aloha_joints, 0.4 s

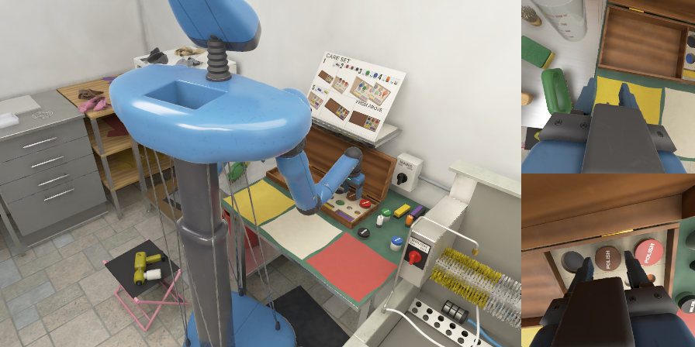R joints 11 17 93 -1 -99 5, 561 -304 909, 18 -5 -98, -27 -96 0, 58. L joints -14 -7 140 1 -99 -2, 442 129 1027, 54 -16 -83, -28 -96 0, 44. Torso joints 722. Base. Camera -844 -687 1949, 70 44 -56, 53 -85 0
[-0.236, -0.115, 2.437, 0.022, -1.729, -0.035, 0.47, 0.187, 0.295, 1.627, -0.013, -1.734, 0.086, 0.62, 0.722, 0.000, 0.000, 0.000]

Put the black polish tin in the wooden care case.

[-0.237, -0.115, 2.437, 0.021, -1.729, -0.035, 0.47, 0.276, 0.215, 1.810, 0.003, -1.837, 0.002, 0.69, 0.722, 0.000, 0.000, 0.000]
